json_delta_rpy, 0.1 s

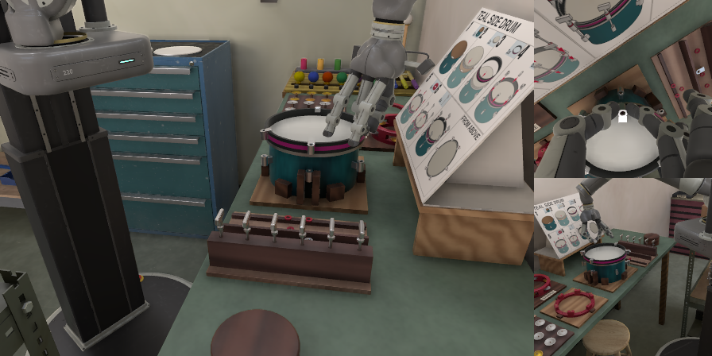R 586 391 173, -6 -7 -100, -5 -100 7, 8, tips 0 -18 176, 30 101 173, 0 14 178, -30 101 174. Base. Camera 954 -342 468, -59 65 -47, 75 66 -2

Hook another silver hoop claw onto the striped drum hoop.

{"arm": {"position": {"x": -1.3, "y": -0.2, "z": -2.0}, "grip": 0.00}}
